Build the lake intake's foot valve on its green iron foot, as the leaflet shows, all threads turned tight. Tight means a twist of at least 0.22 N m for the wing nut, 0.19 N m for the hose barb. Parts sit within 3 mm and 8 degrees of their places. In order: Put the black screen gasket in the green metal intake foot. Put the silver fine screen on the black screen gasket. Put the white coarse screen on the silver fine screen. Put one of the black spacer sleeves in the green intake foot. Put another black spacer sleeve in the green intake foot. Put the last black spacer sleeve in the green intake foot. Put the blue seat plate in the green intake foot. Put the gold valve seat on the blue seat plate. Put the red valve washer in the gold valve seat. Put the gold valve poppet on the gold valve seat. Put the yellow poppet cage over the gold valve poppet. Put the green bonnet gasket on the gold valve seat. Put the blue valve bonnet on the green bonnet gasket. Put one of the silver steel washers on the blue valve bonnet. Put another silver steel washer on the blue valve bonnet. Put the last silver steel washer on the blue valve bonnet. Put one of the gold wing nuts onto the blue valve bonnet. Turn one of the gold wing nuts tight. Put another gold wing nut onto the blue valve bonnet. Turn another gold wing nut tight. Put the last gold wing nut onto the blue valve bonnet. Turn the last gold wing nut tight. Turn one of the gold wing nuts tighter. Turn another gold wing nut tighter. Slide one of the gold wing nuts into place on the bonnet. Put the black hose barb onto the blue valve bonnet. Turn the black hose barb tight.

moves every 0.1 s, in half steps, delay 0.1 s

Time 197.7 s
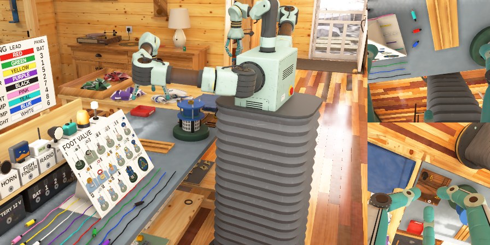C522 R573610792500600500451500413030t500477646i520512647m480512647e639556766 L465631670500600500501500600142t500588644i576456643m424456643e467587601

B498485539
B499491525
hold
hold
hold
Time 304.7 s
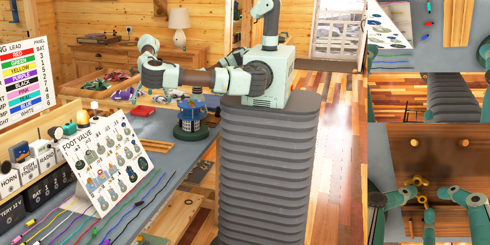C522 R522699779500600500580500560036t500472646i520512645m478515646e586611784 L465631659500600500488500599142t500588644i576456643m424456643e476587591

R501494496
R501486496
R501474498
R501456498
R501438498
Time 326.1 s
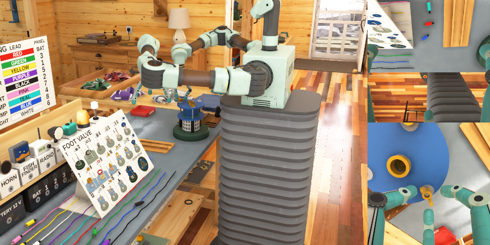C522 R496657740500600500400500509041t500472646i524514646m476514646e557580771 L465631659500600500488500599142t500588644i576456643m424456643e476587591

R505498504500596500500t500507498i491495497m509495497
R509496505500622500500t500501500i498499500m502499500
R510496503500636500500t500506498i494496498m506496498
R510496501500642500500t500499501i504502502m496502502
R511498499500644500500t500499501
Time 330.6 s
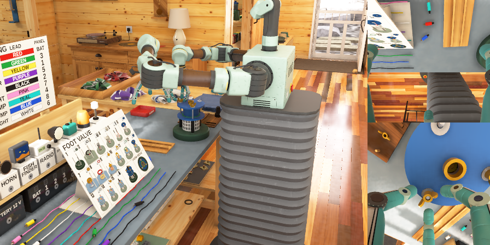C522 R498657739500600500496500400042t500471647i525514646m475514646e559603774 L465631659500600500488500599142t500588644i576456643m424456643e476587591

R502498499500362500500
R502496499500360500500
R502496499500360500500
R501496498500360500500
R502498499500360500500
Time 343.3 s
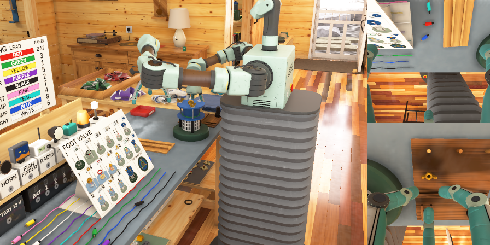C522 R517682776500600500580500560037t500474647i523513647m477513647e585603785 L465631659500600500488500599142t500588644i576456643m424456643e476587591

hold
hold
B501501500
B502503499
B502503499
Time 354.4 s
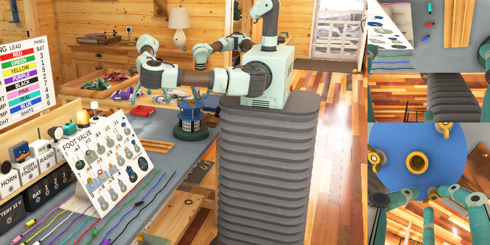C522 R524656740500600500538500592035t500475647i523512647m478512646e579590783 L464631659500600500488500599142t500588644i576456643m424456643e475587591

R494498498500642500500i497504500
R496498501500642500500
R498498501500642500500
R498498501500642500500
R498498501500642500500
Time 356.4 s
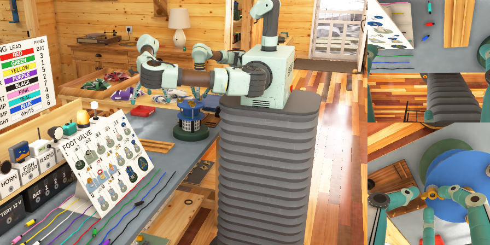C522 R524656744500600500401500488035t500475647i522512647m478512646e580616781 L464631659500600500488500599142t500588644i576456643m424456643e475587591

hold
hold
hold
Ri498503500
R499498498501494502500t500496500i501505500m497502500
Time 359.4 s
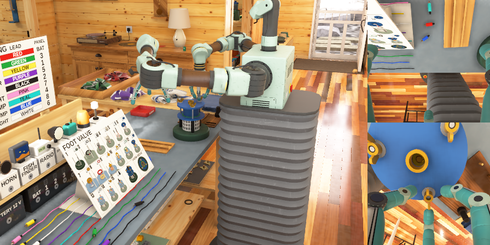C522 R523656742500600500502500600042t500471647i525515647m475515647e580590783 L464631659500600500488500599142t500588644i576456643m424456643e475587591

R501496498500354500500
R502496499500354500500
R505498497500354500500
R506498500500354500500
R506498500500362500500
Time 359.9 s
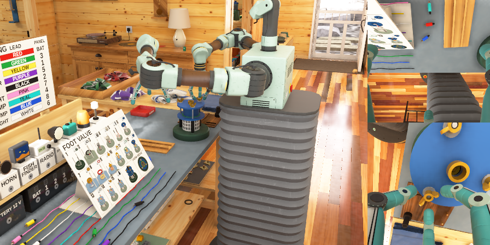C522 R523656742500600500413500550042t500471647i525515647m475515647e580585783 L464631659500600500488500599142t500588644i576456643m424456643e475587591

R506496502501402498500
R504496499500448500500
R502496499500482500500
hold
hold
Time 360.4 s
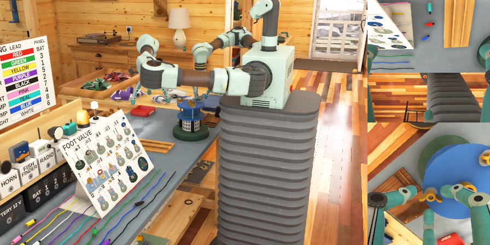C522 R524656742500600500400500497042t500471647i525515647m475515647e581582783 L464631659500600500488500599142t500588644i576456643m424456643e475587591

hold
R504498501500508500500t500501500i499499500m502499500
R508500502500520500500t500506499i493496498m507496498e502498501
R510500501500542500500t500502500i498499500m502499500
R509498496502564501500t500506498i493495497m507496497
R504498493502594501500t500499500i501501501m499501501
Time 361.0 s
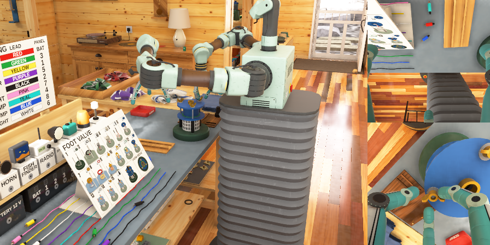C522 R525656743500600500402500518034t500475646i521512646m479512646e582583783 L464631659500600500488500599142t500588644i576456643m424456643e475587591

R503498490500620500500t500504499i496498499m504498499
R501498488500636500500t500506498i492497497m507496497
R499498489500644500500t500508497i490497496m509495496
R498498491500644500500t500497502i501504502m496502502
R498498491500646500500t500494503i504506503
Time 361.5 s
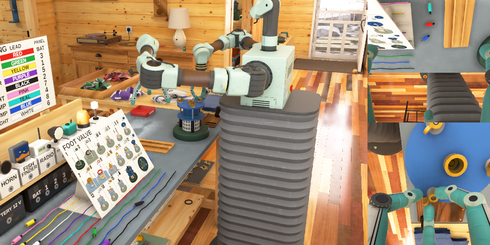C522 R525657741500600500448500585020t500482644i518507644m487508643e581586783 L464631659500600500488500599142t500588644i576456643m424456643e475587591

R498498493500646500500i505508504
R495498494500646500500i504508502
R493498496500646500500t500499500
R492498498500646500500i501507501
R494498500500646500500
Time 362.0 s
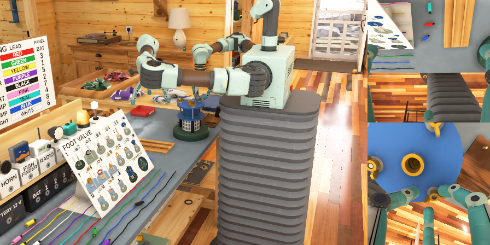C522 R523656740500600500559500581035t500475647i524512647m479512647e579592783 L464631659500600500488500599142t500588644i576456643m424456643e475587591

R496498501500646500500
R498498501500644500500i499505500
R498498501502644501500
R497498503500644500500i498504499
R497498503500646500500
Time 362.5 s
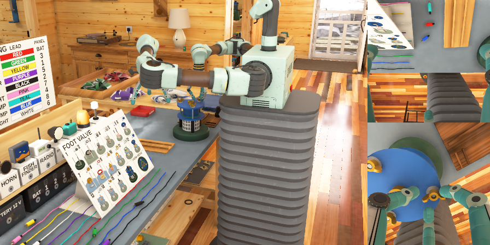C522 R522656741500600500599500488036t500475647i524514647m478512647e578598783 L464631659500600500488500599142t500588644i576456643m424456643e475587591

R499498504500646500500i498503499
R501498502500646500500i497502500
R501498502500644500500i497502500
R501498502500644500500
R501498502500644500500
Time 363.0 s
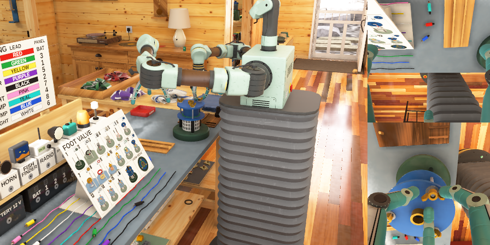C522 R522657742500600500547500412035t500475647i523514647m478512647e579603783 L464631659500600500488500599142t500588644i576456643m424456643e475587591

R501498502500646500500i497502500
R503498503500646500500
R503496503500646500500
R505496504500644500500i498502499
R508498502500644500500i498501499
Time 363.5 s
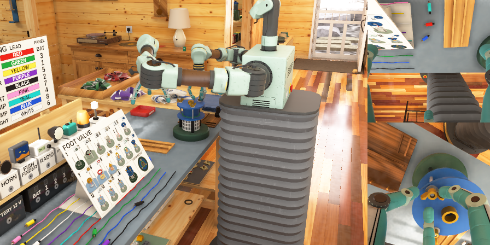C522 R522657744500600500445500416035t500475647i522514647m478512647e579610782 L464631659500600500488500599142t500588644i576456643m424456643e475587591

R508498500500644500500
R509498498500638500500i497501499
R507496498500598500500
R504496499500552500500
hold
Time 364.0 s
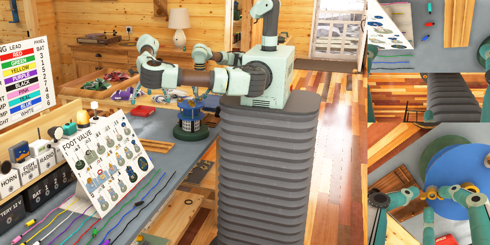C522 R524657744501600500400501496035t500475647i523513646m478512647e580617781 L464631659500600500488500599142t500588644i576456643m424456643e475587591

hold
hold
hold
R498496499502474501500t500496500i500503500m496502500
R496496499502444501500
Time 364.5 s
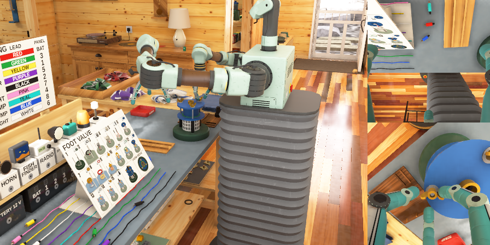C522 R524657744500600500400500497035t500475647i523513646m478512647e580617781 L464631659500600500488500599142t500588644i576456643m424456643e475587591

R495496494500406500500t500497500i501503500
R496498491500378500500
R499498489500362500500i502500500
R501498488500356500500i502499500
R503498488500354500500
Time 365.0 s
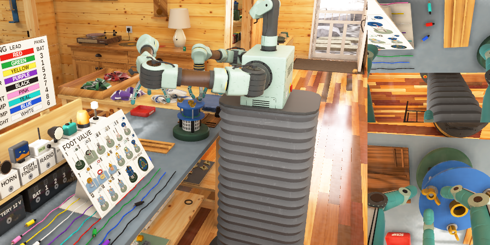C522 R523657743500600501439500421042t500471647i524516647m475514647e579611782 L464631659500600500488500599142t500588644i576456643m424456643e475587591

R505496491500354500500i501499500
R506496493500354500500
R506496495500356500500
R503498497500356500500
R502498499500354500500
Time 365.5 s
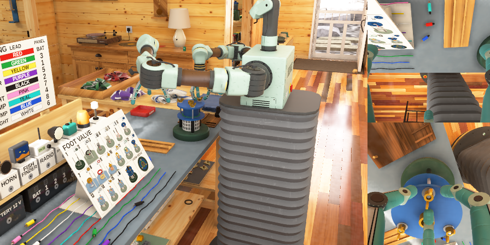C522 R523657742500600500530500405042t500471647i525515647m475514647e580605783 L464631659500600500488500599142t500588644i576456643m424456643e475587591

R501498498500354500500
R501496498500354500500
R501496498500354500500
R502496499500354500500
R503498497500354500500
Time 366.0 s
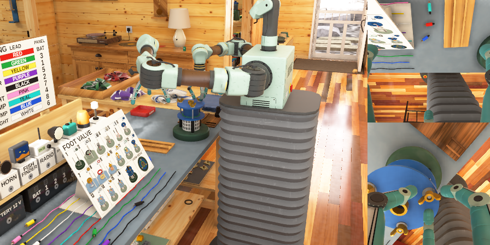C522 R523657742500600500598500481042t500471647i525515647m475514647e580599784 L464631659500600500488500599142t500588644i576456643m424456643e475587591

R503498497500354500500
R501498498500354500500
R501496498500354500500
R501496498500354500500
R502496499500354500500
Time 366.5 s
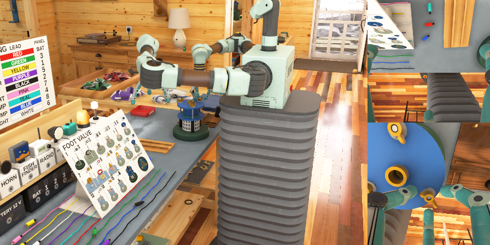C522 R523657742500600500563500577042t500471647i525515647m475514647e580593783 L464631659500600500488500599142t500588644i576456643m424456643e475587591

R502496499500354500500
R502498499500354500500
R501498496500354500500
R501498496500354500500
R503496497500354500500
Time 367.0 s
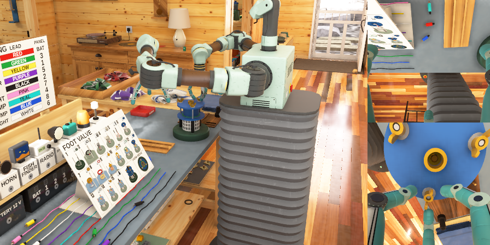C522 R523657742500600500452500588042t500471647i525515647m475514647e579587783 L464631659500600500488500599142t500588644i576456643m424456643e475587591

R504496499500354500500
R506496500500354500500
R506498502500362500500e497474495
R506498502500402500500
R504498499500448500500
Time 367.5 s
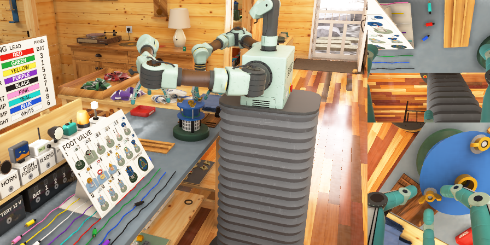C522 R524657742500600500401500513042t500471647i525515647m475514647e580583782 L464631659500600500488500599142t500588644i576456643m424456643e475587591

hold
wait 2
R501496498
R504496499500504500500t500502499i498499499m502499499
R508496502500512500500t500506498i493496497m508496497
R510496503500530500500t500501500i498499500m502499500
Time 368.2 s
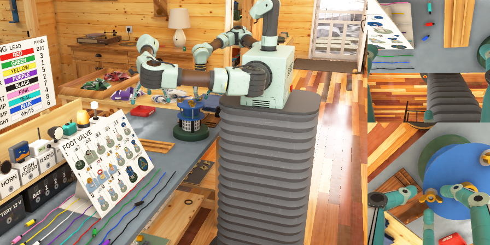C522 R524657742500600500400500499042t500471647i525514646m475514647e580582782 L464631659500600500488500599142t500588644i576456643m424456643e475587591

R508496500500552500500t500505499i494496498m506496498
R506496495500580500500t500500501i501501502m499501502
R503496490500608500500t500503499i497498499m504498499
R501498488500628500500t500507498i491496497m509495497
R499498489500638500500t500499501i500503501m498501501
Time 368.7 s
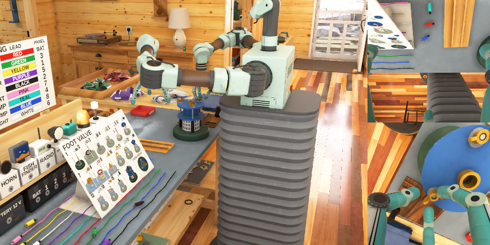C522 R526657742500600500409500541032t500476646i522510646m480512646e581584783 L464631659500600500488500599142t500588644i576456643m424456643e475587591

R499498489500642500500i501505502
R498498491502644501500
R496498493502644501500i502507502
R493500494500644500500
R493500496500644500500i501507501
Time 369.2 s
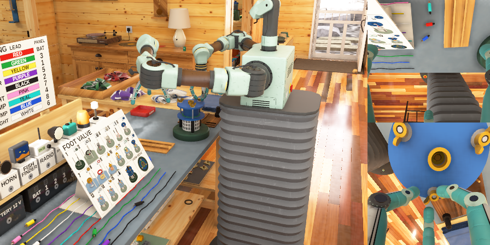C522 R525656740500600500489500599034t500475647i522510647m478513647e580589783 L464631659500600500488500599142t500588644i576456643m424456643e475587591

R494498498500644500500
R496498499500644500500
R496498501500644500500i500505500
R496498501500644500500
R498498501500644500500
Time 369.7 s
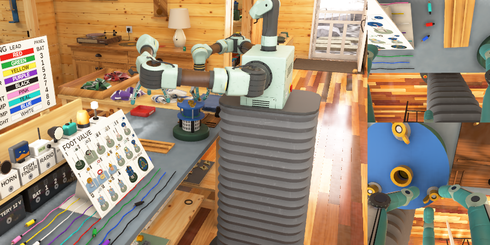C522 R523657740500600500581500559036t500475647i523513647m478513647e579594783 L464631659500600500488500599142t500588644i576456643m424456643e475587591

R498498501500642500500i499504500
R498498501500642500500
R499498502500644500500i498504500
R499498504500644500500
R501498504500644500500i498503500
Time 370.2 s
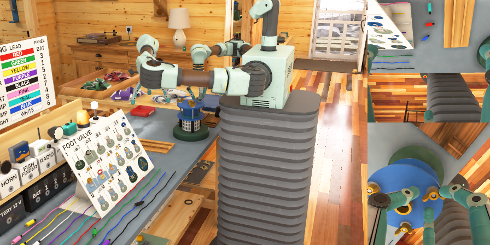C522 R521657741500600500586500450036t500475647i523514647m478513647e579601783 L464631659500600500488500599142t500588644i576456643m424456643e475587591

R501498504500642500500i498503500
R501498502501642498500i497502500
R501498502501644498500
R503498503500644500500
R503498503500644500500
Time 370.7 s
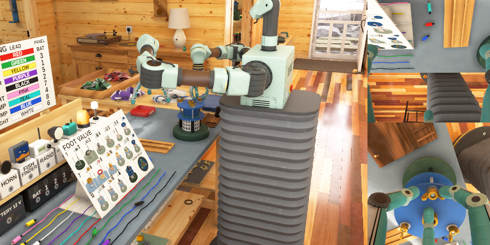C522 R522657743500600500499500400036t500475647i523514647m478513647e579608782 L464631659500600500488500599142t500588644i576456643m424456643e475587591

R506498502500642500500i497502500
R506498502500642500500
R508498500502642501500i497501499
R508498500502644501500
R507498498502618501500
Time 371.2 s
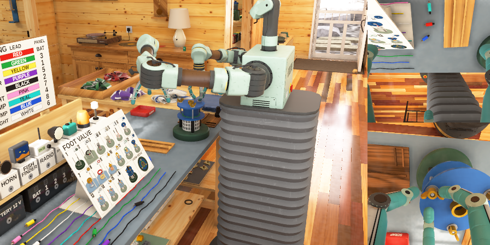C522 R523657744500600500418500442035t500475647i522513647m478513647e580613782 L464631659500600500488500599142t500588644i576456643m424456643e475587591

R504498499500574500500
hold
hold
hold
hold
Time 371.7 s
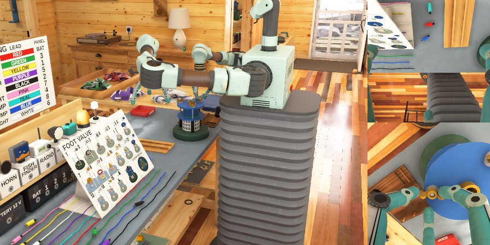C522 R524657744501600500400501492035t500475647i522513647m478513647e580617781 L464631659500600500488500599142t500588644i576456643m424456643e475587591

R499496498499474502500t500496500i501503500m497502500
R497496497499444502500i502504500
R495496494500406500500i503504500
R496498493502382501500i503501500
R499496489502366501500i502499500
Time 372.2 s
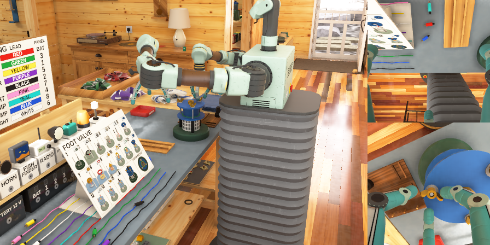C522 R523657744500600500406500466041t500471647i523516647m475514647e580615781 L464631659500600500488500599142t500588644i576456643m424456643e475587591

R501496488500362500500i501498500
R505496489500360500500
R507498492500360500500
R506498493500360500500
R504498495500360500500
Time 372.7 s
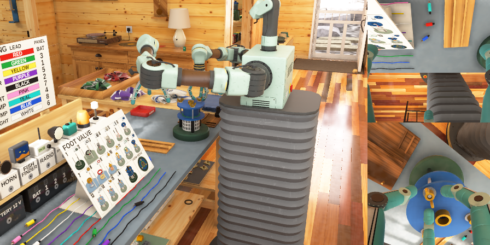C522 R523657742500600500489500401042t500471647i525515647m475515647e580607783 L464631659500600500488500599142t500588644i576456643m424456643e475587591

R503498497500360500500
R502496499500360500500
R502496499500360500500
R501496498500360500500
R501498498500360500500
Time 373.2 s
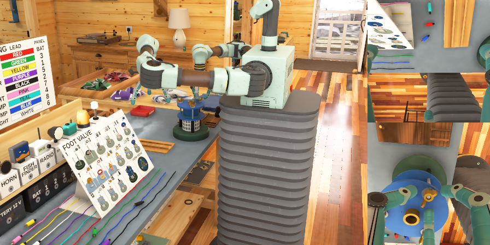C522 R523657742500600500573500432042t500471647i525515647m475515647e580601783 L464631659500600500488500599142t500588644i576456643m424456643e475587591

R501498498500360500500
R501496498500360500500
R501496498500358500500
R503496497500358500500
R503498497500360500500
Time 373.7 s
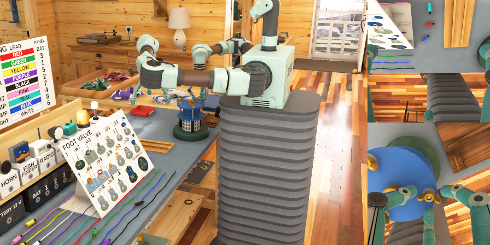C522 R523657742500600500596500528042t500471647i525515647m475515647e580596783 L464631659500600500488500599142t500588644i576456643m424456643e475587591

R503496497500360500500
R501496498500360500500
R501496498500360500500
R501498498500360500500
R502498499500360500500
